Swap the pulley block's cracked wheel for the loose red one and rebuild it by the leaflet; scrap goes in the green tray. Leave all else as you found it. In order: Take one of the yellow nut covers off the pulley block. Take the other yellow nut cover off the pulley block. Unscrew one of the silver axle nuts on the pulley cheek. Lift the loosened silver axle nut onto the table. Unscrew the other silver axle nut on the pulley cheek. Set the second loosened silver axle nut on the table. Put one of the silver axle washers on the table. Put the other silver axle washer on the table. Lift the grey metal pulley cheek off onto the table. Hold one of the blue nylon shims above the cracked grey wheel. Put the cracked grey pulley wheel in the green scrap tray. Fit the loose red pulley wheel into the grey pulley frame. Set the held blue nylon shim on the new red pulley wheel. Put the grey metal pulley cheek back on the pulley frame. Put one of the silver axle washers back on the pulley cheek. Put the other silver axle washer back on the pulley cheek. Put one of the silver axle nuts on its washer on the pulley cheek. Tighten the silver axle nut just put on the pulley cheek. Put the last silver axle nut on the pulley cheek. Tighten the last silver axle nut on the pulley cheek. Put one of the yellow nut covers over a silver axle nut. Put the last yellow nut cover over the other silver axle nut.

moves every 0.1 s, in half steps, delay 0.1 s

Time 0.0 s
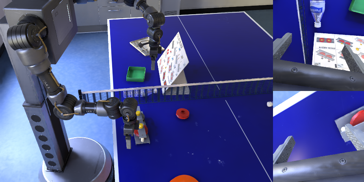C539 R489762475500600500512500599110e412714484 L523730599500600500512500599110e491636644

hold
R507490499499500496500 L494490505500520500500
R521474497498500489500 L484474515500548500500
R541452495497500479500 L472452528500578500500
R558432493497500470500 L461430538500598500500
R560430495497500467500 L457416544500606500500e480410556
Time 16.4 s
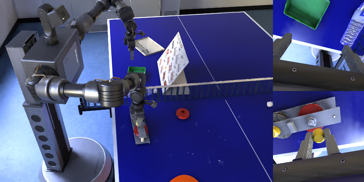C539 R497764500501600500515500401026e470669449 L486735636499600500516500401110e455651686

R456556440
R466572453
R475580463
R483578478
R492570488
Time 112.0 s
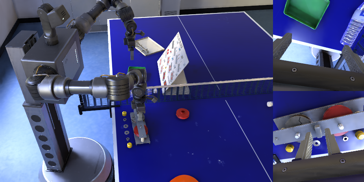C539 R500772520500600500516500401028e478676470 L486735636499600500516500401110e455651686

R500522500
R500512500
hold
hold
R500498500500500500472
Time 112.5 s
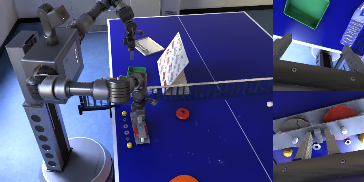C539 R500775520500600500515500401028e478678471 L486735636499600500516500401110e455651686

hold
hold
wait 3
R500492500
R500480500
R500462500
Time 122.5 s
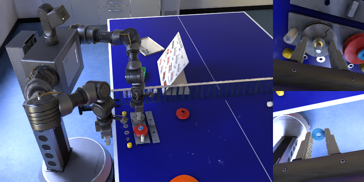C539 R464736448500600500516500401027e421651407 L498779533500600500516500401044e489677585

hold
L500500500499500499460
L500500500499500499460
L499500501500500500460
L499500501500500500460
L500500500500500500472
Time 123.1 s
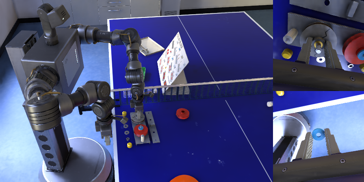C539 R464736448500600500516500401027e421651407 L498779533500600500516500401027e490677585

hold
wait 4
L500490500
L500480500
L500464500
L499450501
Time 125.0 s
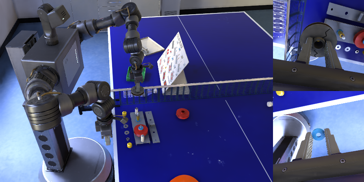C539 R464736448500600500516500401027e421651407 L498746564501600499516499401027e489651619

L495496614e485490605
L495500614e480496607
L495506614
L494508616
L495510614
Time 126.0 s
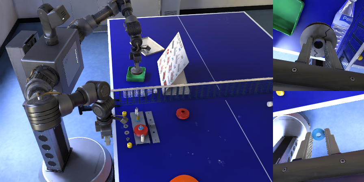C539 R464736448500600500516500401027e421651407 L496751621500600500516499401027e472655671

L494532607
L496538606e446552575
L496546603e447560569
L498554596e453554556
L498558572e468546537
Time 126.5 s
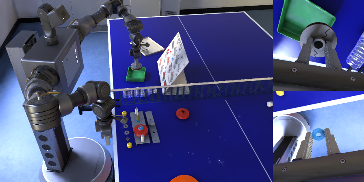C539 R464736448500600500516500401027e421651407 L495762647500600499516499401027e459668690

L498556545e485546519
L499540520e494536511
L500518506
L500506500
hold
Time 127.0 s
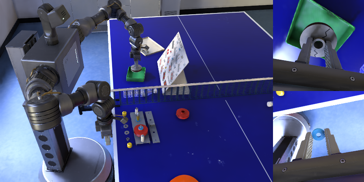C539 R464736448500600500516500401027e421651407 L495771654500600500516500401027e457675693

hold
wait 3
L500498497
hold
hold
hold
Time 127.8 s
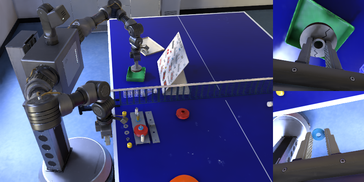C539 R464736448500600500516500401027e421651407 L495771653500600500516500401027e457675693

L500512500
L500528500
L500544500e506532500
L500552500e506536500
L499544501e506530497
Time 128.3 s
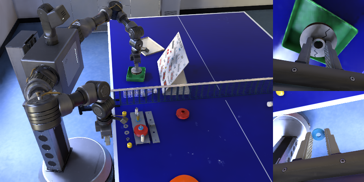C539 R464736448500600500516500401027e421651407 L495779653500600500516500401027e458680692

L499528501
L500514500
L500506500500500500523
hold
hold
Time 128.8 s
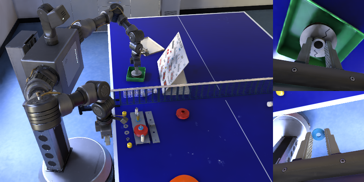C539 R464736448500600500516500401027e421651407 L495783653500600500516500401043e459682691

hold
hold
hold
L500486500
L500468500500500500494
L504440499
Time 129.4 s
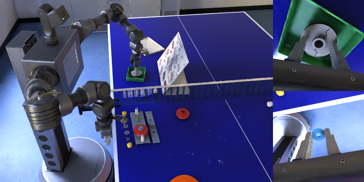C539 R464736448500600500516500401027e421651407 L495780653500600500516500401050e458681692

L509418498
L520402498
L530400497
L545404497e515436475
L555418496e523434469
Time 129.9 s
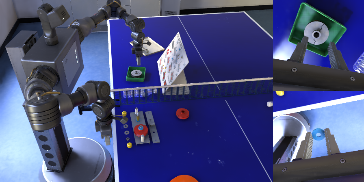C539 R464736448500600500516500401027e421651407 L501757653500600500516499401044e458670691

L555440496e527450465
L544466495
L526486499
hold
L501500501
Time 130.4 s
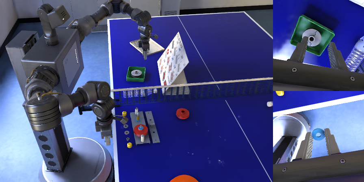C539 R464736448500600500516500401027e421651407 L510749652500600500516500401044e462663685

hold
hold
B500500497
B500500487
B500500473
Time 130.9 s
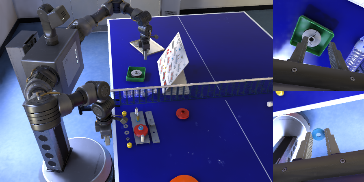C539 R462736447500600500515500401027e419651407 L512749650500600500515500401044e464663684

L500498497 B500500458
R497502494 L500498494 B500500447
B500500438
R497500497500502500500 L500500497 B500500433
B500500428
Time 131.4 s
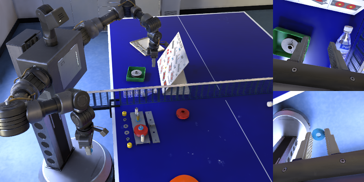C539 R438736431500600500494500400027e388651401 L529749620500600500494500400044e489663663

L500500500500502500500 B500500427
R499500501 B500500429
B500500434
B500500442
B500500452
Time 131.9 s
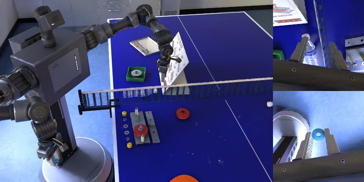C539 R404736419500600500468500405027e348651403 L540749578500600500468500405044e513663630

R501498501 L500500503 B500500464
L500500503 B500500479
R504500502 L501500504 B500500492
R505500503500498500500 L500500506500498500500
hold
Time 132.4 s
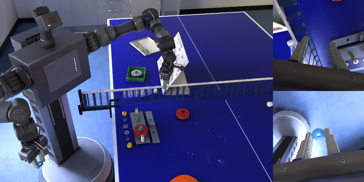C539 R395736417500600500461500408027e337651405 L542748567500600500461500408044e518663620

R500498500 L500500500
hold
hold
hold
L503500500
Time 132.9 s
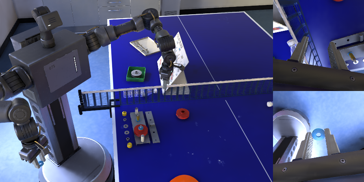C539 R395736417500600500462500408027e337651405 L542749567500600500462500408044e518663620

L513502491
L528504477
L546510461
L559518452
L565532447
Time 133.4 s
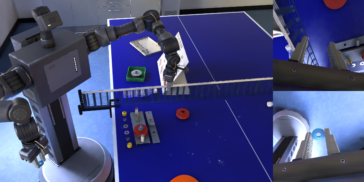C539 R395736418500600500462500408027e337651405 L548750562500600500462500408044e520663614

L565542447
L562552449
L558560453499502499500
L549572462
L540580470
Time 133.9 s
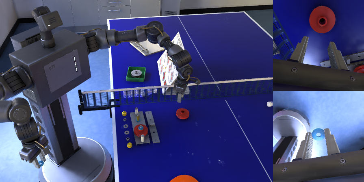C539 R395736417500600500462500408027e337651405 L564764548499600500461500408044e524674589

L526576482
L513566491
L504542499
L501522499
L501508501
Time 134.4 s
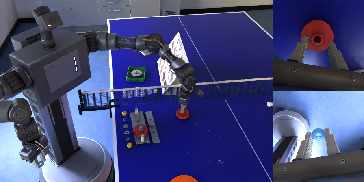C539 R395736417500600500462500408027e337651405 L568778545499600500461500408044e524684581

L500502500
hold
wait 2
L500514503
L500526506
L500528506
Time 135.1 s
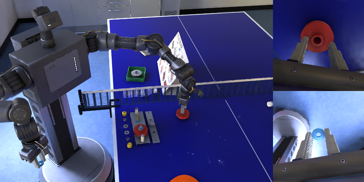C539 R395736417500600500462500408027e337651405 L568779545500600500461500408044e524684581

L500520503
L499510501
hold
hold
hold
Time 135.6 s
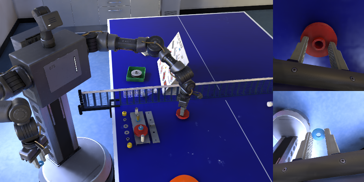C539 R395736417500600500462500408027e337651405 L568784546500600500461500408044e524687581

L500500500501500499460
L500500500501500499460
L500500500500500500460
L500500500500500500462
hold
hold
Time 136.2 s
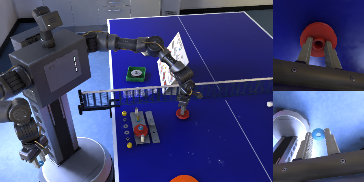C539 R395736417500600500462500408027e337651405 L568784546500600500461500408026e524687581

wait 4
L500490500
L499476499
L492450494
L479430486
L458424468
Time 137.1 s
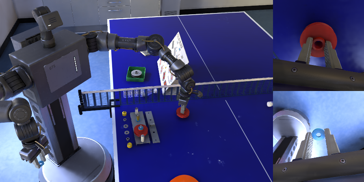C539 R395736417500600500462500408027e337651405 L567777545500600500461500408027e524681583

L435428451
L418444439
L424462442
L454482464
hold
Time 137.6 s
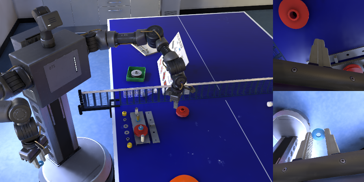C539 R395736417500600500462500408027e337651405 L552763534501600500461501408000e523673584

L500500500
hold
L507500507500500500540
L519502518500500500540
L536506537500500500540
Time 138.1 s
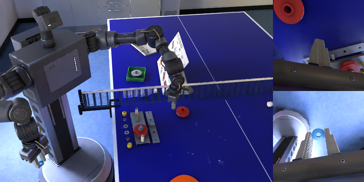C539 R395736417500600500462500408027e337651405 L551763533501600500461501408003e523673584

L554514554500500500533
L563528564
L563544564
L551556554500500500500
L535560533
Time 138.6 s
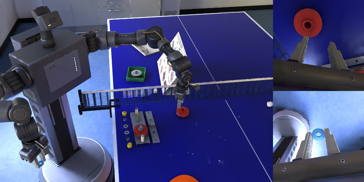C539 R395736418500600500462500408027e337651405 L565769547500600500461500408044e524679587

L518550517
L505532506
L501514501
L500504500
hold
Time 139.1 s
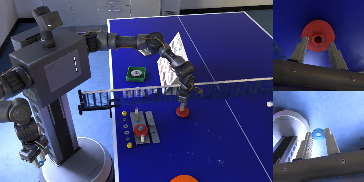C539 R395736417500600500462500408027e337651405 L568779550500600500461500408044e524684586

hold
L500514500
L500526503
L500528503
L501518501
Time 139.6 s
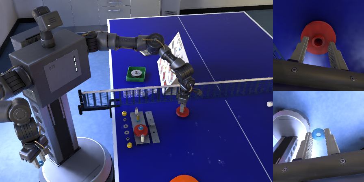C539 R395736417500600500462500408027e337651405 L568782551500600500461500408044e524687586

L500510500
hold
hold
L500500500499500501460
L500500500499500501460
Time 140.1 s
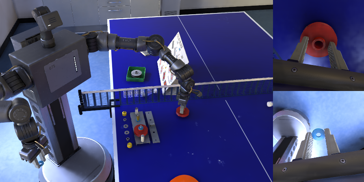C539 R395736417500600500462500408027e337651405 L568784551500600500461500408044e524688585

L500500500500500500461
hold
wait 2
L500490500
L499476499
L492452494
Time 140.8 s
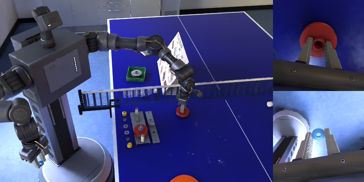C539 R395736417500600500462500408027e337651405 L568783551500600500461500408026e524687586

L481434488
L463426471
L443430454
L428442441e496458498
L421456436e495464488
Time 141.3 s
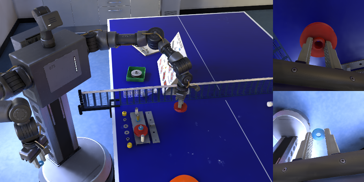C539 R395736418500600500462500408027e337651405 L560767544501600500461500408026e524676589

L416468433e495476480
L416476433e496486471
L413482430e492478459
L413488430e489470448
L412490429
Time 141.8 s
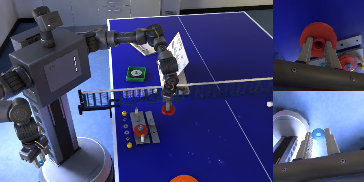C539 R395736418500600500462500408027e337651405 L538760527500600500461500408026e522669580

L413492430
L413496433
L413496430e482496435
L413498430e474482426
L412498429e469478423
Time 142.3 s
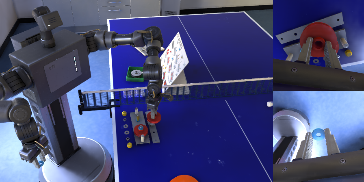C539 R395736418500600500462500408027e337651405 L518759511500600500461500408026e519668568

L413498430
L413500430
L414502432
L414504432
L413502430
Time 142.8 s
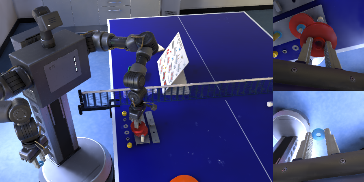C539 R395736417500600500462500408027e337651405 L494759492500600500461500408026e508667544

L413502430
L416502433
L424502439e443504433
L439500450e452500449
L455498465e462498464
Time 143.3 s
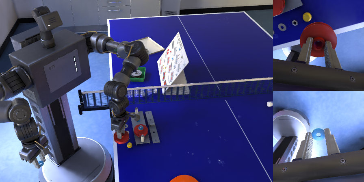C539 R395736417500600500462500408027e337651405 L475760477500600500461500408026e496669529

L475498482
L492498494
hold
hold
L500500500
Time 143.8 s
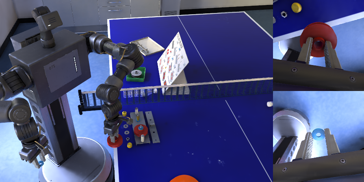C539 R395736417500600500462500408027e337651405 L469760472500600500461500408026e491669524

B500500501
B500500507
B500500520
B500500535
R505498503 L504498504 B500500548
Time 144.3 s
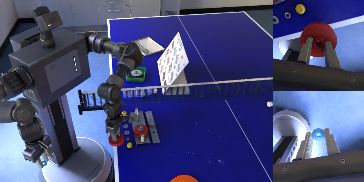C539 R402736418500600500467500406027e346651403 L473760477500600500466500406026e493669531

L504498504 B500500559
B500500567
R501500501 L501500501 B500500572
B500500574
B500500572
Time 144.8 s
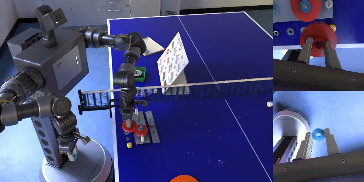C539 R436736430500600500492500400027e385651401 L490760504500600500491500400026e495669561

B500500568
B500500561
L497498500 B500500551
B500500538
R497500497 L497498497 B500500524
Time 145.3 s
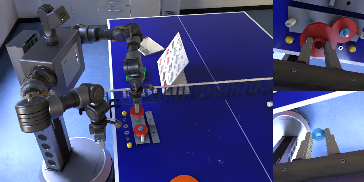C539 R460736445500600500512500401027e413651405 L497760528500600500511500401026e492669583

B500500510
R496500496 L499498496
hold
hold
hold
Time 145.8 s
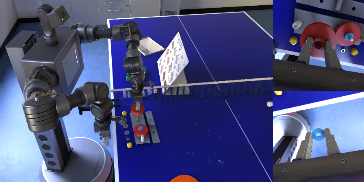C539 R462736446500600500515500401027e419651407 L498760531500600500514500401026e490669588

hold
L502500509
L502500514
L502506514
L500516506
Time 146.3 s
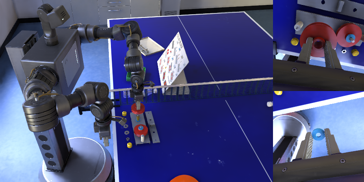C539 R462736447500600500515500401027e419651407 L498760533500600500514500401026e491669590

L499532501
L500544500
L500542500
L500530500
L499516501
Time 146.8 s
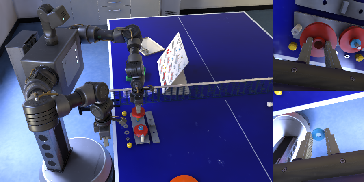C539 R463736447500600500515500401027e419651407 L498769533500600500514500401026e492675589

L500508500
L500502500
hold
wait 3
L500498503
hold
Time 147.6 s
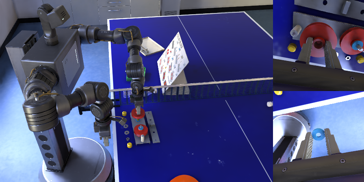C539 R462736447500600500515500401027e419651407 L498770533500600500514500401026e492676589

hold
hold
L499502499
L497504497
L499508499
L500510500
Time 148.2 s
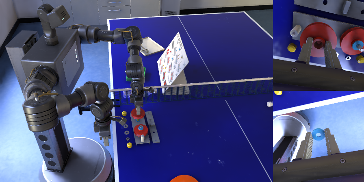C539 R462736447500600500515500401027e419651407 L498771533500600500514500401026e492677589

hold
hold
hold
L500518500
L500538500
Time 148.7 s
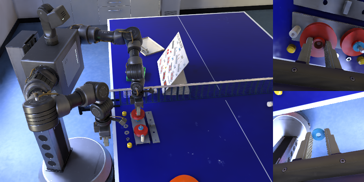C539 R462736447500600500515500401027e419651407 L498773533500600500514500401026e492678588

L499540501
L500528500
L500514500
L499508501500500500518
hold
